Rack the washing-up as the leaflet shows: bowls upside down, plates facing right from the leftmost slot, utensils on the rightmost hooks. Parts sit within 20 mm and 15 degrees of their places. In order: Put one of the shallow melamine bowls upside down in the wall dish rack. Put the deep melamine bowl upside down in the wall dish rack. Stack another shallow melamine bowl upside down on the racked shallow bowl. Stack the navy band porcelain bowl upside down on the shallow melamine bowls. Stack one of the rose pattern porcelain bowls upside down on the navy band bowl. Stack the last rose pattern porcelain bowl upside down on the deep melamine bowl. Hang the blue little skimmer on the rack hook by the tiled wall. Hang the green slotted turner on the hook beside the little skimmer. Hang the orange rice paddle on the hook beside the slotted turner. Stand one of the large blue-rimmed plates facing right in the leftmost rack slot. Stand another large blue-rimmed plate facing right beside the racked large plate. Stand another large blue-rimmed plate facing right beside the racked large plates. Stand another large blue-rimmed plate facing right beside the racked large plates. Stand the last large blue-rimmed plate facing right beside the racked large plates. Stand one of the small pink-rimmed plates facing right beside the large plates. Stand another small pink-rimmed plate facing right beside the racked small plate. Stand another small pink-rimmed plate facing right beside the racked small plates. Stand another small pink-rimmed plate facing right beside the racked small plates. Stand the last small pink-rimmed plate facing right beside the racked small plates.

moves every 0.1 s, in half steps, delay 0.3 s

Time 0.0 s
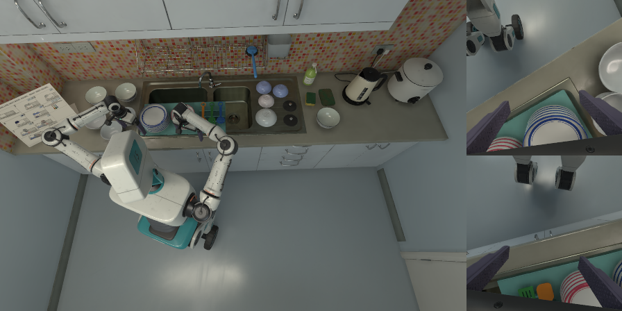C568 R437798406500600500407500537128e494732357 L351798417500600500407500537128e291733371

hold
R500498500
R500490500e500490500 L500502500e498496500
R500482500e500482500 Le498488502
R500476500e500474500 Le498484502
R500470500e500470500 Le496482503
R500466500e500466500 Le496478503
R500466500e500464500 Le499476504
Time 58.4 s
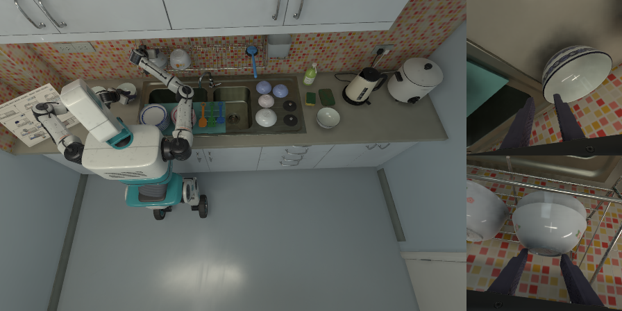C568 R377753530498559581400501497060e437741437 L324819501518572567414478547035e262737409

L499508504
hold
hold
hold
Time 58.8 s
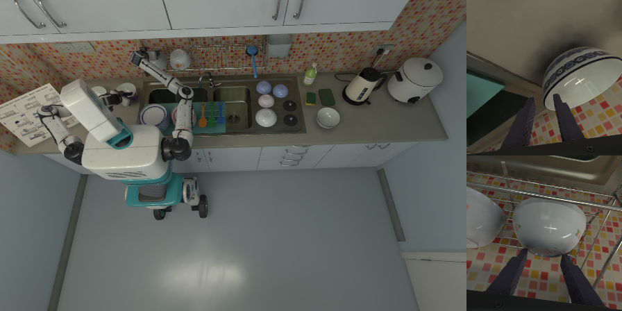C568 R377757530498560580400501497073e436742437 L324824504520569569415477547023e263744410

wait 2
R502494498 L502494500
R503486493 L502482500500500498500
R503478483e502496502 L502460500499498496500e495474495
R503474469e516488499 L504438497501496494500e492462491
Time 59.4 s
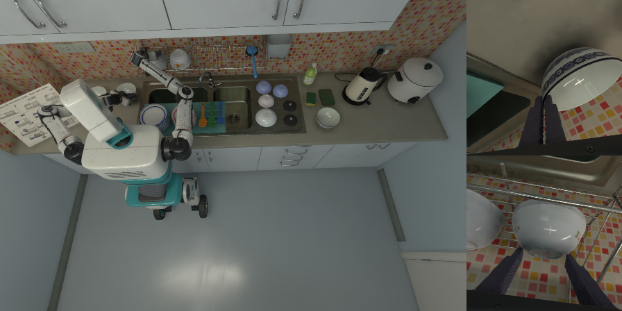C568 R377757530498560580400501497078e436743437 L324824504520569569415477547005e263744410

R503474447e526488500 L509416494500494488500e495478493
R500478427e528496499 L511406492497492482500e484458478
R495486414500500502500e526504500 L506410487496490476500e483454474
R492494408499500506500e524510500 L502418486495486470500
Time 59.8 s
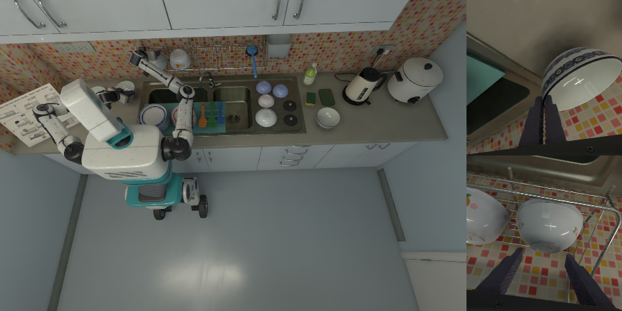C568 R377752525498560580400501497078e438741437 L325815503522569569412482545005e262739409

R485500415496498515500 L495430485494484465500
R479504426496498523500 L489442486493482461500
R473508438496498533500 L487448484491480459500
R469510449493498542500 L487450482491480459500
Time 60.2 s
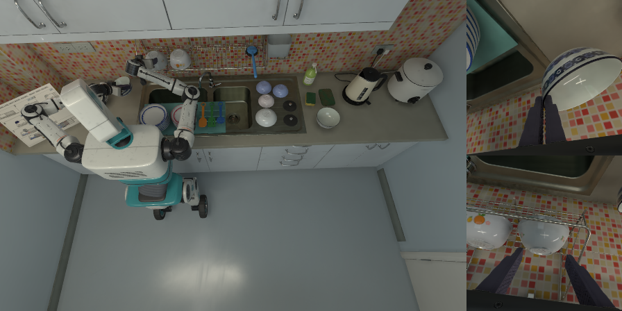C568 R376749506495559581400497496078e445742437 L326796500529567568407504536005e258731403

R466512455494498546500 L487450482491480459500
R463512460494498548508 L485450484491480459500
R462516470494498548500 L485450482493482459500
R460518480496496547500e515564481 L483452483493482459500
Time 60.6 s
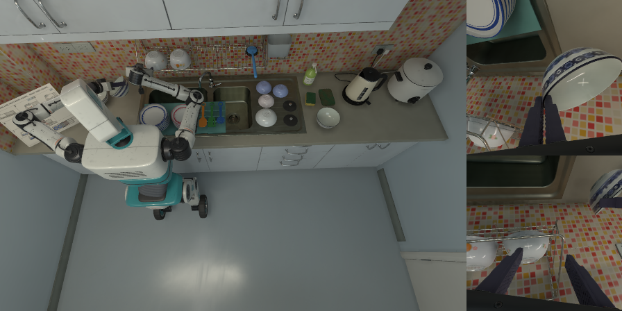C568 R370751493477558578405470495078e448750436 L324784496540561568409536521005e251731393

R457522487496496547500e514564477 L483452483491480459500
R457526495496498545500e505570473 L485450482491480459500
R455528500496498545500 L483448485491480457500
R455528500496496547500 L483450485491480457500
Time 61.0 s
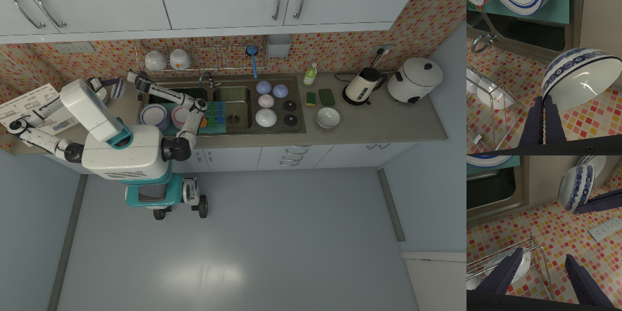C568 R361754487456548576422437495084e451764432 L320774492548552571424565504005e246734383

R457526499498496547500 L483450483491480457500
R457526499498496547500 L483450483491480459500
R458526501496498547500 L483454485492482463500
R460524501496498545500 L486460488494486466500
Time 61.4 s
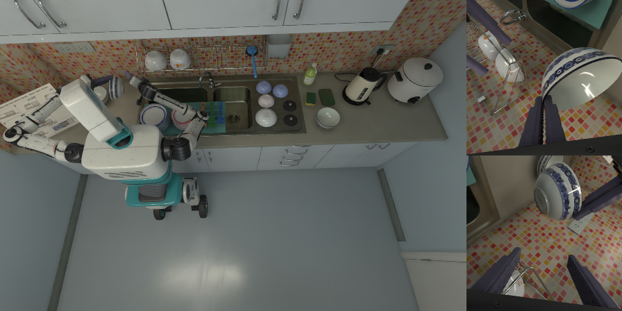C568 R351761487440532573450414497086e451781425 L316763489552541575450586488005e243736375

R464522500497498541500 L490472491496490474500
R470518501498498535500e476544453 L495482495497494484500
R480514499498498525500 L498490498
R487508498499498516500 L500496500500498498500
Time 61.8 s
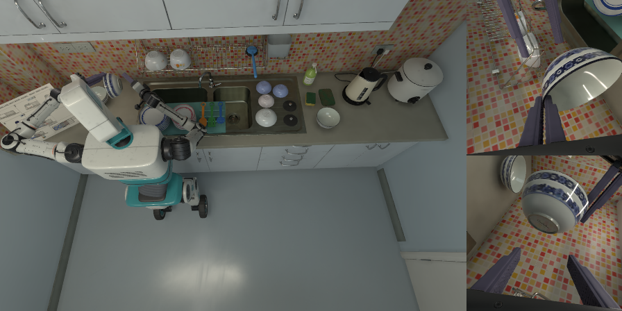C568 R342766487430512571483402499086e447797413 L313753486552531579477595478005e241738367

R496504499
hold
hold
R487498498
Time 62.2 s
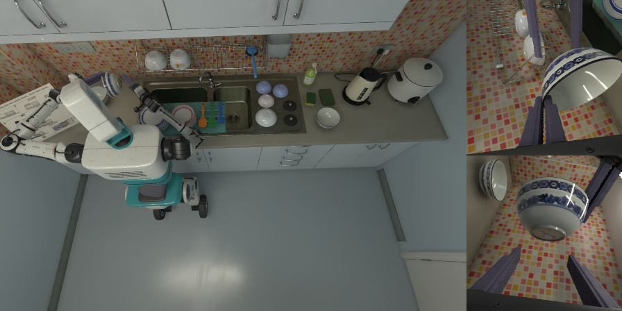C568 R338769487428501570500400500086e442804405 L313752485551530580482595476005e241738366

R473498497
R462498494
R460500491500498500500
R470500491
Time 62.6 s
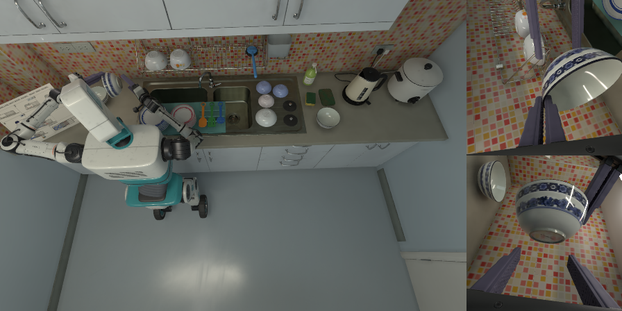C568 R336769486428500570500400500086e441805405 L313752485551530580482595476005e241738366

R483500495
R491500497 L500498498502500498500
hold
R500500500
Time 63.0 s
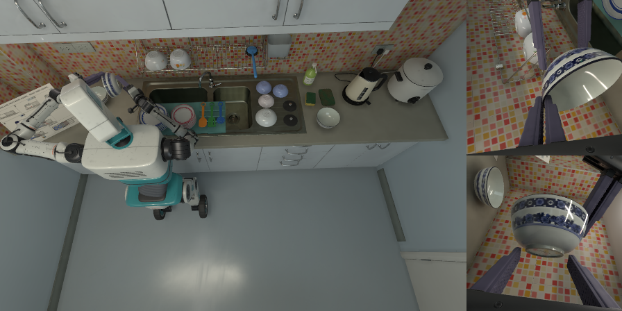C568 R328769485428500569500400500086e434805404 L313752485551530580482595476005e241738366

R500500500500500500460
R500500500500500500460
R500500500500500500460
hold
R500498500500500500460
R497496496500500500490
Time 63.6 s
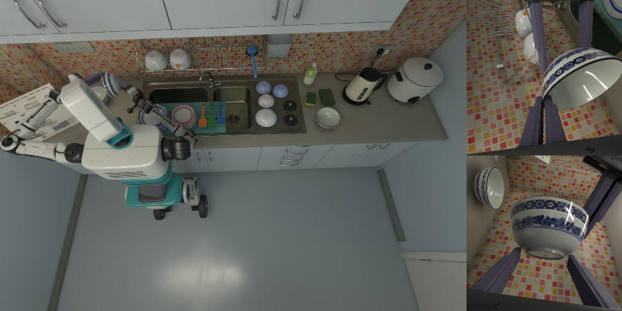C568 R328769485428500569500400500086e433805404 L312752485552529581483596476005e241738365

R497498496502500500490
R497498496504498501490
hold
hold
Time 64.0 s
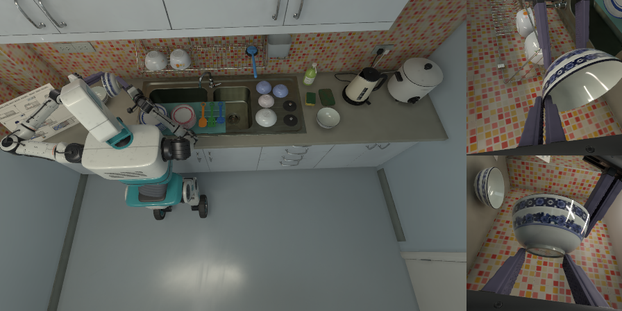C568 R328769485428501570500400501069e433805404 L312751485552528581483596477005e241738365

hold
hold
L502502502498500500531
hold
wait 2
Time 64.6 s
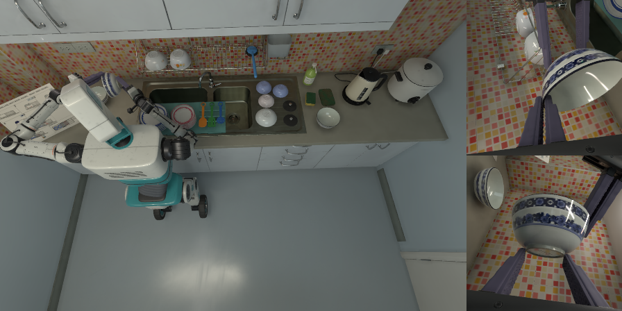C568 R328769485428500569500400501069e433805404 L312752485552529581482596477005e241738365

R500496502500500500500
R500496500
R502496500 L495500497
L490496491
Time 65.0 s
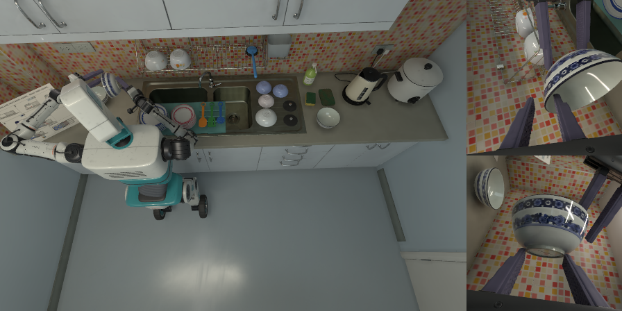C568 R328769485428500569500400500069e433805404 L313752485552529581482596477036e241738365

R506498501 L479494485
R514496502 L464492480
R525492504501502496500e527492514 L452494478498500502500
R533486504504502485500 L444498481497502507500
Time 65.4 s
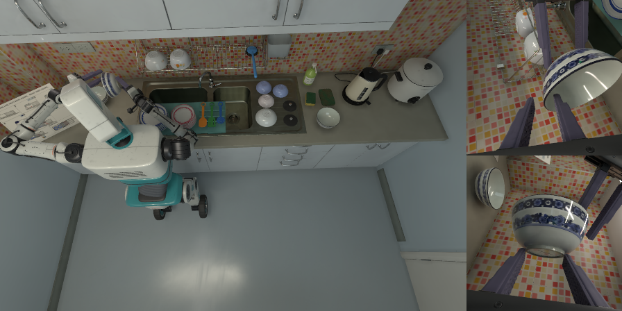C568 R328769485428501569499400500069e433805404 L311751484552529581482596477036e241739364

R537478502504502475500 L447512489494504515500
R538468499504504465500 L458528501492504524500
R538462498507506458500 L470540513489506532500
R536460496508504454500 L479550520487508541500
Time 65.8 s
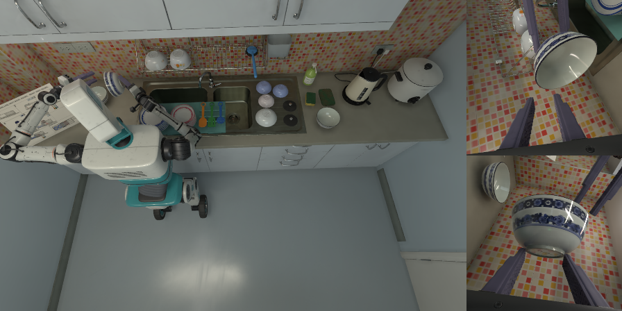C568 R334767486429506570491400499069e439803408 L300751480551533580479594475036e240741357

R538460496508504454500 L482554523485506545500e509476553
R540458495508506454500 L482554525485506545500e510472557
R540458495506506452500 L482550525485506545500e512472557
R537456494506506452500 L482552523485506545500e516472560
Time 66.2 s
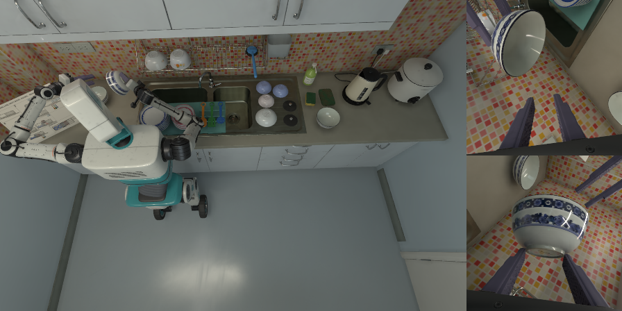C568 R343759485437526573458410495069e443789420 L294760483544552573453583469036e240739362

R538456496508506452500 L482550523485508543500
R540456495508506452500 L482548523485508543500
R542456497506506454500e490412522 L481550521485506545500
R543458501506506454500 L479548522485506545500
